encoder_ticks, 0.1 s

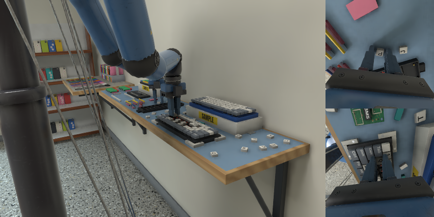R joints -46 18 76 0 -94 136, 406 117 42, 0 0 -100, 100 0 0, 17. L joints 29 20 67 0 -88 -154, 494 450 16, -1 0 -100, 82 -57 -1, 28. Torso joints 802. Base. Camera -61 -722 319, 43 87 -26, 89 -45 -6
1529,2252,2910,2047,981,3590,17,2382,2280,2815,2045,1046,298,28,802,0,0,2048

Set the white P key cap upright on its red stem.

1529,2252,2909,2047,982,3590,32,2382,2280,2815,2045,1046,298,15,802,0,0,2048
